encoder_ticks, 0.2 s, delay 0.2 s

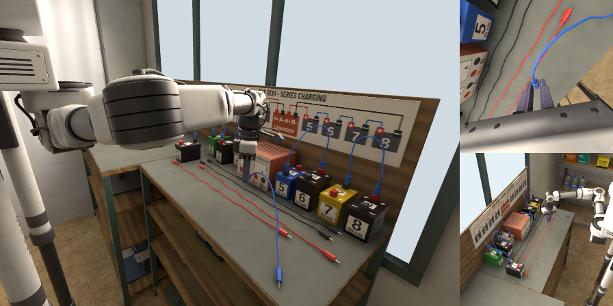R joints 82 103 -89 111 104 -87 73, 654 -195 123, -1 1 -100, -70 -71 0, 13. Torso joints 658. Base. Camera 236 -636 410, 59 74 -33, 79 -61 4
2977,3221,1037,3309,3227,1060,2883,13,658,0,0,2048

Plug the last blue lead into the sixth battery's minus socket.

2977,3232,1059,3295,3117,1111,2744,0,657,0,0,2048
